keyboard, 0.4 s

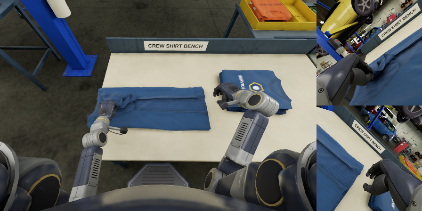R 293 562 364, -3 98 18, -17 -18 97, 22, tips 15 28 124, 21 65 126, 4 66 126, -13 66 121, -28 67 109. L -229 634 350, 0 85 53, 0 53 -85, 0, tips 16 -41 124, 22 -52 126, 4 -48 126, -13 -47 122, -28 -49 109. Base. Head 0 60. Camera 685, 0 87 50, 100 0 0

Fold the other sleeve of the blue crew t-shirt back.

R> x1 L> a1 f3 s14
